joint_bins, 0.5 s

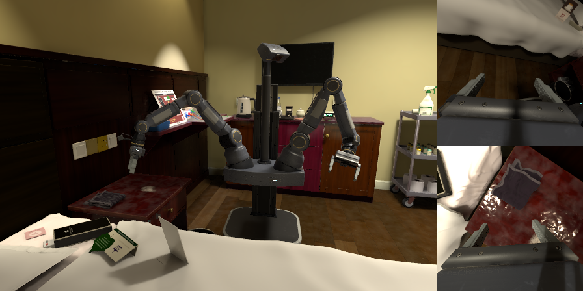R joints 31 31 -24 71 4 47 2, 440 -649 155, 23 -21 -95, -81 -59 -7, 97. L joints 83 6 -1 132 58 58 45, 247 400 132, 72 -29 -63, -16 -95 26, 110. Torso joints 269. Base. Camera 1637 85 559, -95 -22 -21, -22 98 -1

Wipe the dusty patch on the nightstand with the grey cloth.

143 151 130 90 129 123 116 225 128 128 128 128 128 128 128 255 128 128 128 128
